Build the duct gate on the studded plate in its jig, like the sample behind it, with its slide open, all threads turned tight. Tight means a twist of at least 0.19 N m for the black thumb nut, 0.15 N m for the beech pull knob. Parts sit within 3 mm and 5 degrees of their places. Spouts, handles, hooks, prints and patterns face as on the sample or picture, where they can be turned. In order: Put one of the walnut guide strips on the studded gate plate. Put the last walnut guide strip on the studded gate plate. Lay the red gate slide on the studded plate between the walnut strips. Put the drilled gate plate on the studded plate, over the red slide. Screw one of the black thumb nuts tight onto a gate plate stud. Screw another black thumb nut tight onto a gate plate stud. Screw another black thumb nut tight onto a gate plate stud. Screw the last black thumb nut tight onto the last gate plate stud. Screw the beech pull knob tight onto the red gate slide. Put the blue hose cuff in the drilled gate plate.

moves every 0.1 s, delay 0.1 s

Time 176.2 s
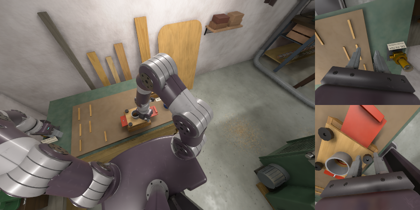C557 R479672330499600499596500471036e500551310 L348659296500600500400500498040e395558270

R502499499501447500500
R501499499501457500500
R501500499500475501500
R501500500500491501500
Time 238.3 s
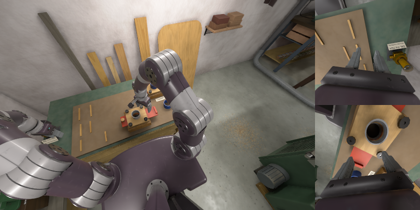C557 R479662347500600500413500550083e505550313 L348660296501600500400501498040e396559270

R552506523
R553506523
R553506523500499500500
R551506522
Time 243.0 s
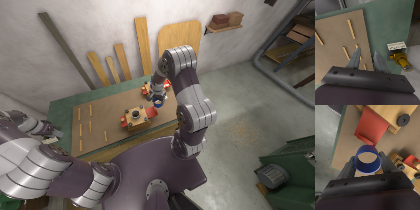C557 R498663358502600500412501547069e514550319 L348660296500600500400500498040e396559270

R453486473
R453486473
R454486474
R458489477
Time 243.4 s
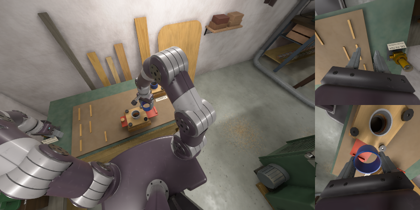C557 R479657348502600501412501547069e506547311 L348660296500600500400500498040e396559270

R465492480
R475496485499500501500
R483500490
R490503494499500501500
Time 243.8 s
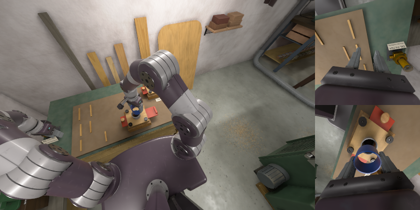C557 R464654340501600500412501547069e500547307 L348660296500600500400500498040e396559270

R495504496
R499504498
R501503499
hold
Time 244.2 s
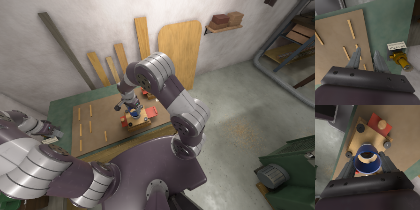C557 R461655338501600499412501547069e498549307 L348660296500600500400500498040e396559270

hold
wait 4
R501500499
R502503499
R502505499
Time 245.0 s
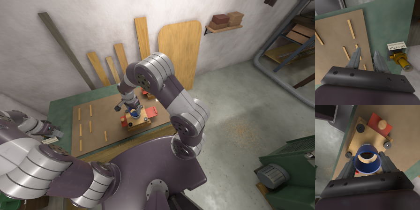C557 R461656338501600499412501547069e498549307 L348660296500600500400500498040e396559270

R502505500
R502505500
R502505499
R502505499
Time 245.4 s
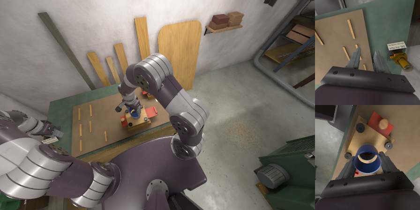C557 R461659338501600499412501547069e497550308 L348660296500600500400500498040e396559270

R502505499
R502505499
R501505499
R501505500
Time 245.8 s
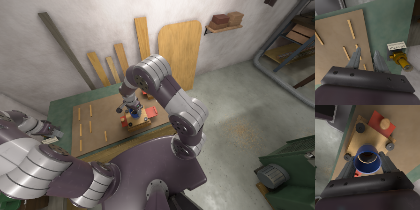C557 R461661338501600499412501547069e496551309 L348660296500600500400500498040e396559270

R501505500
R502505499
R502507499
R502508499
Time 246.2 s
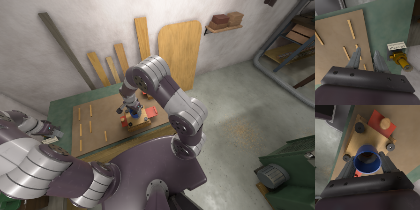C557 R461663338500600500412500547069e495552309 L348660296500600500400500498040e396559270

R502510499
R502511499
R502513499
R502514499
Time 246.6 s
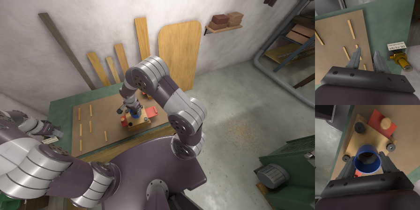C557 R461664339501600500412501547069e494553310 L348660296500600501400500498040e395559270

R502515499
R502517499
R502518499
R502518500
